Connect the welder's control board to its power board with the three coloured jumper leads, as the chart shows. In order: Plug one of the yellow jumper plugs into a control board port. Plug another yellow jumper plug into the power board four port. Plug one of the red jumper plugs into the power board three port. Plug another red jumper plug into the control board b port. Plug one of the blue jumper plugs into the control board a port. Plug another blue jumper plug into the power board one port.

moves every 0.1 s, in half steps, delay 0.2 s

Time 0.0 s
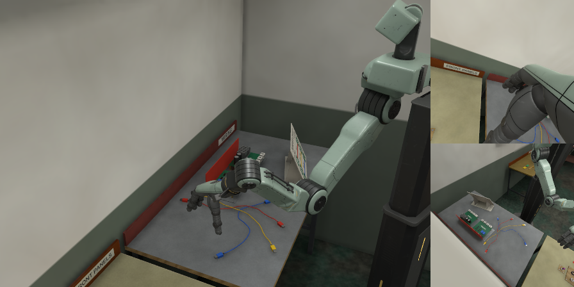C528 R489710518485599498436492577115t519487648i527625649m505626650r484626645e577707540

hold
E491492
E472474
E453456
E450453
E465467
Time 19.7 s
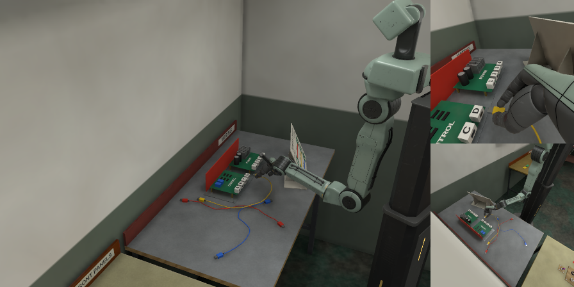C528 R553785697445577532550500587004t520538648i521569650m508554575r487551567e636746593

hold
R500502500
hold
hold
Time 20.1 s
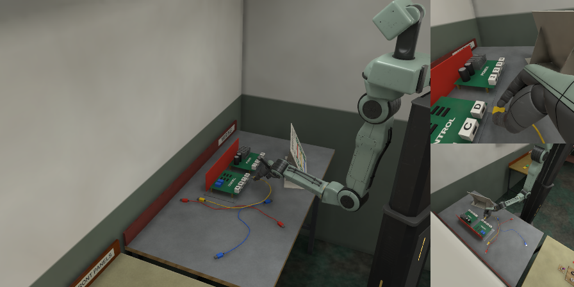C528 R551788697444577532549500587004t520538648i521569650m508554575r487551567e635746594

R496500501
R491498502
R490498503
R490500503
R491502505
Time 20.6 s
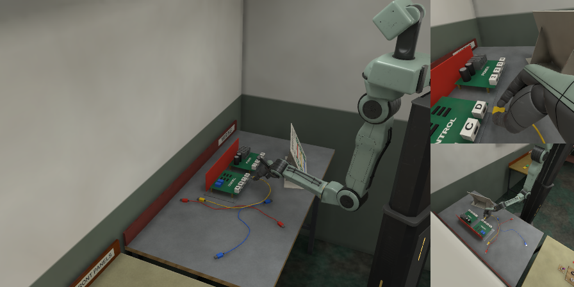C528 R551788698444577532549500587004t520538648i521569650m508554575r487551567e634746594

R493502504
R493500504
R493500504
Rt502509498i501491497
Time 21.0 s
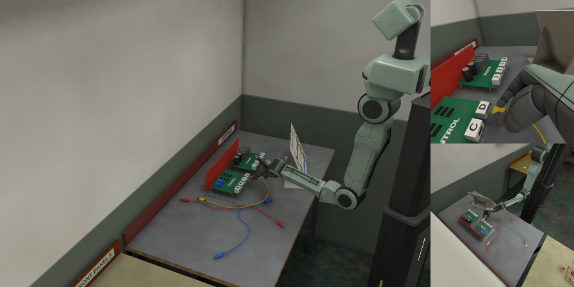C528 R549789699444577532549500587004t520538648i521569650m508554575r487551567e633745595

hold
hold
R493502501t504514496i503487495m500500501r500500501
R490502501t504517495i503484494
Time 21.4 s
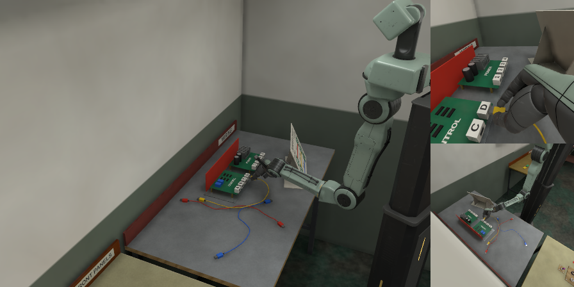C528 R548788699444577532549500587004t519538648i521569650m508554575r487551567e632745596

R487502500t504518495i503482494
R486504502t504517495
R484504503t504516495i503481493m500500499
R483504501
